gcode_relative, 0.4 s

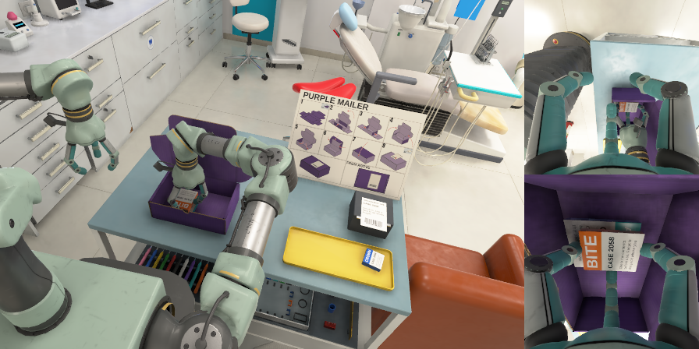R 519 -12 39, 0 0 -100, 86 -51 0, 63, tips 0 -53 146, 44 26 146, -13 7 146. L 450 212 196, 0 0 -100, 87 49 0, 60, tips 0 38 147, 33 -19 147, -33 -19 147. Base. Camera -115 -286 809, 72 7 -69, 18 -98 9

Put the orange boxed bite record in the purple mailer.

T1 G91 G1 X-0.2 Y1.0 Z-0.1 A0.0 B0.0 C0.0 S71.1
T1 M100 (thumb) 0.0 -10.4 0.1
T1 M100 (index) 11.7 6.8 0.6
T1 M100 (middle) -8.4 4.2 2.5
T2 G91 G1 X0.0 Y0.0 Z0.0 A0.0 B0.0 C0.0 S60.3
